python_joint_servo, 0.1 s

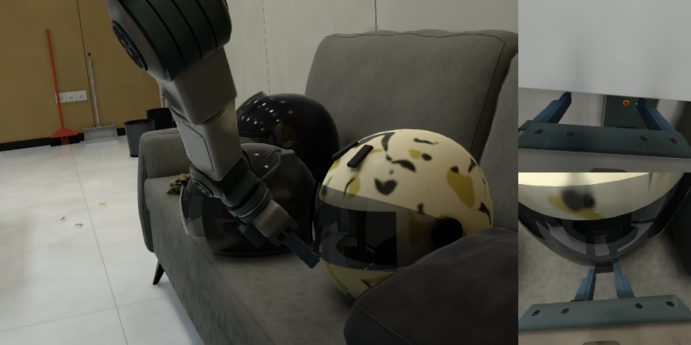R joints -5 28 56 -14 -54 102, 323 -663 98, -3 -62 -78, -100 4 1, 30. L joints 7 0 108 0 -115 0, 474 239 366, 0 0 -100, 0 -100 0, 110. Torso joints 775. Camera -561 -307 469, 92 -30 -23, -33 -94 -8
right.servo_j([-0.085, 0.483, 0.969, -0.236, -0.943, 1.783])
right.gripper.move(0.030)
left.servo_j([0.119, -0.001, 1.892, -0.002, -2.012, 0.000])
left.gripper.move(0.110)
torso.move(0.775)

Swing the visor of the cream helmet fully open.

right.servo_j([-0.173, 0.604, 1.162, 0.142, -1.033, 1.629])
right.gripper.move(0.019)
